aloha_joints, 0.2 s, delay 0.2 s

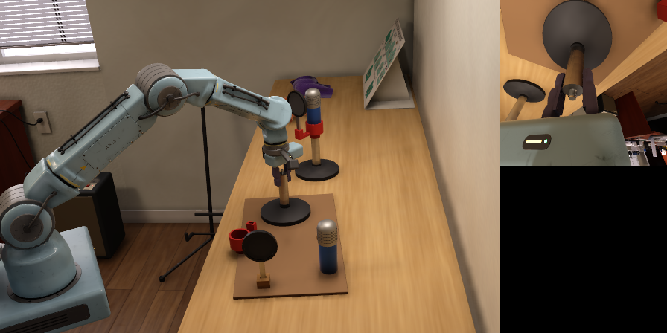R joints -1 53 11 71 -28 67 -111, 694 77 115, 0 1 -100, -96 -28 0, 25. Torso joints 527. Base. Camera 167 -1253 851, 29 85 -43, 93 -36 -10
[-0.021, 0.928, 0.188, 1.233, -0.491, 1.163, -1.939, 0.35, 0.527, 0.000, 0.000, 0.000]

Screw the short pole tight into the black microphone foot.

[-0.140, 0.925, -0.017, 1.227, -0.286, 1.153, -1.127, 0.18, 0.527, 0.000, 0.000, 0.000]
